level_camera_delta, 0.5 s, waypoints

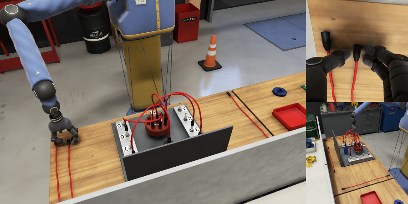R -509 980 784, 0 100 1, 95 -1 31, 27, tips 0 -25 177, 15 24 178, -15 24 178. Base. Camera 1003, -3 67 74, 100 4 0

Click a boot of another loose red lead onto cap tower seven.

R500502500500500500491t500505500i500496500m500495500 B500500500
